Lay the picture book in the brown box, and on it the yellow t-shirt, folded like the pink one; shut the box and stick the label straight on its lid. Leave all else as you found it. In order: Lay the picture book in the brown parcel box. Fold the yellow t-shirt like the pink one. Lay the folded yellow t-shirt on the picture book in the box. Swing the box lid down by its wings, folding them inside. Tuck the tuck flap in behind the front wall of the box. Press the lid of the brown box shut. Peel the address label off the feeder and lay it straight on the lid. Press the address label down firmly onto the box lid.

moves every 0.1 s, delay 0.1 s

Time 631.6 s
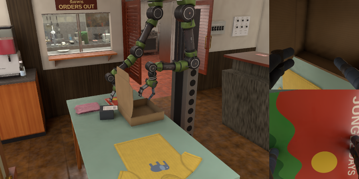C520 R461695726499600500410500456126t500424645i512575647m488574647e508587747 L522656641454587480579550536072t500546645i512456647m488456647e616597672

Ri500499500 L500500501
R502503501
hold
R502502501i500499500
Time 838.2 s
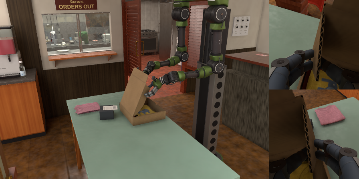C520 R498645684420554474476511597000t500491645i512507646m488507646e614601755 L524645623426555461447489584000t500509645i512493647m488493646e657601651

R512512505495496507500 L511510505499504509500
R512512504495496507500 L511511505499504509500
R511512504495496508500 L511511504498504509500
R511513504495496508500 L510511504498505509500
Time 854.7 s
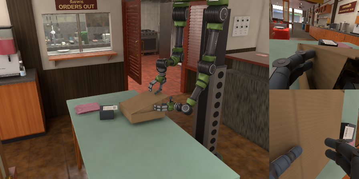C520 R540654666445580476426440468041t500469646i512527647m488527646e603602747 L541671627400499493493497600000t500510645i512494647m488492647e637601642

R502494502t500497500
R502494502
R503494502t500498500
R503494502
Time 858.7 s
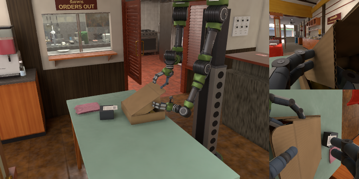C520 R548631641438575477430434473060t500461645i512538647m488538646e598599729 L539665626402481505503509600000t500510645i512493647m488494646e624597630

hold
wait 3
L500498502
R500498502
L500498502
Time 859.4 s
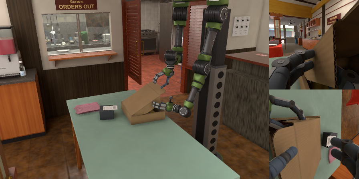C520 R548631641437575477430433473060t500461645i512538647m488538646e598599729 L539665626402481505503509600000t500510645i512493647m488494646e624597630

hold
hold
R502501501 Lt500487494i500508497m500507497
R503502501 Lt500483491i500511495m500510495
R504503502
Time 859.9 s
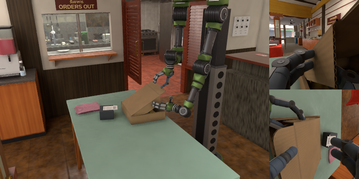C520 R548632641437575477430433473060t500461645i512538647m488538646e598599729 L539665626402481505503509600000t500510645i512493647m488494646e624597630

R505504502
R505505502
R506506502
R506507502
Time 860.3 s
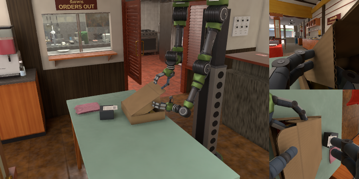C520 R550633642437575477430433473060t500461645i512538647m488538646e598599730 L538665626402481505503509600000t500509645i512493647m488494646e624597630

R506507502
R505507503500500499500
R505507503
R505508503500500498500t500499501
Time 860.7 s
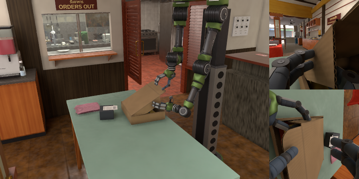C520 R551636642438575477430434473058t500463645i512538647m488538646e599599731 L539665626402481505503509600000t500509645i512493647m488494646e624597630

R505508503t500498501
R504508503t500497501
R504509503500500499500t500495501
R503510502t500494501
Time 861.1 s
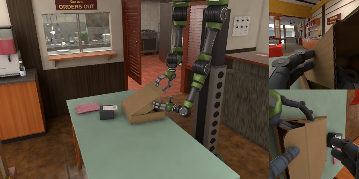C520 R553638642439576477429435473056t500465645i512538647m488538646e599600732 L539665626402481505503509600000t500509645i512494646m488494646e624597630

R502510502501500499500t500493501
R501511502
R500511502t500492500
R499511502500500500500
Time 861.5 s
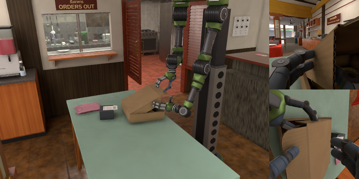C520 R553641642440577478428436473057t500464645i512538647m488538646e599600732 L539665626402481505503509600000t500509645i512494646m488494646e623597630

R499510502t500491500
R499509502501500500500
R500508502501500500500t500491501
hold
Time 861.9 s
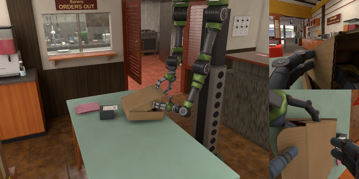C520 R553643642441578478427437473059t500462645i512538647m488538646e599600732 L539665626402481505503509600000t500510645i512494646m488494646e623597630

hold
Rt500492501
R499503503
Lt500483491i500509497m500509497
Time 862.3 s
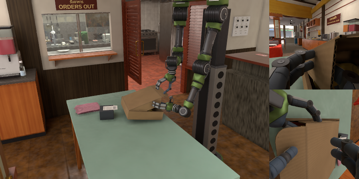C520 R554644642442578478427438473061t500460645i512538647m488538646e599600732 L539665626402481505503509600000t500510645i512494646m488494646e623597630

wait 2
R499502503
R499500503
R499499503
R499497503500500502500t500494501
R500496502
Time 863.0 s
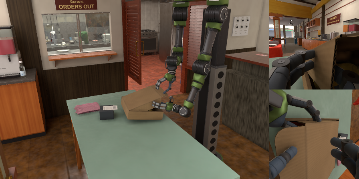C520 R553643642441578478427437473061t500460646i512538647m488538646e599600732 L539665626402481505503509600000t500510645i512495646m488494646e623597630

R500495502
R501495502
R501495502500499502500t500495500
R501494502
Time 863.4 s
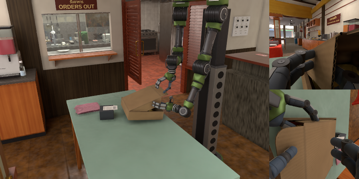C520 R553641642440577478428436473061t500460646i512538647m488538646e599600732 L539665626402481505503509600000t500510645i512494646m488494646e624597630

R500494501t500496499
R500493501500500501500
R499493501
R499493500t500497500
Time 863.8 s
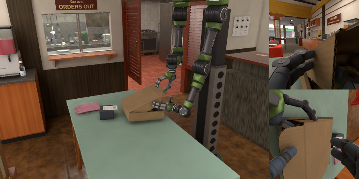C520 R553639643439576478429435473062t500459645i512538647m488538646e599600732 L539665626402481505503509600000t500510645i512494646m488494646e624597630

R499493500499500501500
R499494500t500498500
R498494501
R498494501t500499500
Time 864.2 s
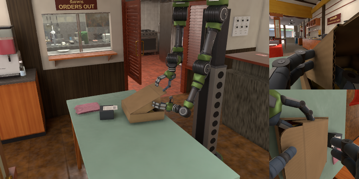C520 R552637642439576477429435473062t500459645i512538647m488538646e599600731 L538665626402481505503509600000t500510645i512494647m488494646e624597630

R498493501500500501500
R498494501t500499500
R498494500t500500501
R498495500t500501500
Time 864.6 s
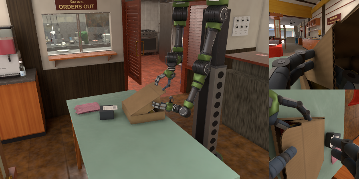C520 R551635642438575477430434473062t500459645i512538647m488538646e599599731 L538665626402481505503509600000t500510645i512494647m488494646e624597631

R498495500499500501500
R498496501
R499497501t500501500
hold
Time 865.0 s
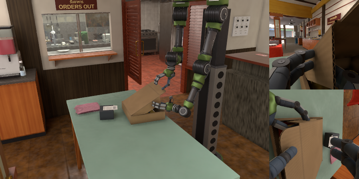C520 R550634642438575477430433473061t500460645i512538647m488538646e598599730 L538665626402481505503509600000t500510645i512494647m488494646e624597631

hold
R501499501 Lt500486493i500508497m500506498
Lt500495498i500503499m500502499
Lt500501500i500499500m500499500
Lt500502500i500498500m500498500
Lt500503500i500497500m500497500
Lt500504500i500496500m500496500
Lt500511500i500488499m500488500
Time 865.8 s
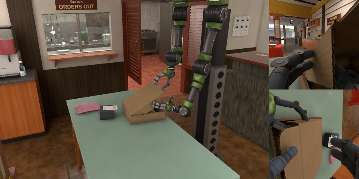C520 R550634642438575477430433473060t500461646i512538647m488538646e598599730 L538665626402481505503509600006t500513645i512490647m488491646e624597630

Lt500508500
hold
Li500497500
hold
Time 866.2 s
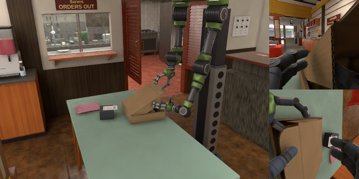C520 R550634642438575477430433473060t500461646i512538647m488538646e598599730 L538665626402481505503509600024t500521645i512480646m488480646e624597630

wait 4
L502500502500501499500
L503501502500501498500
L505503502500502497500
L506504502501502496500
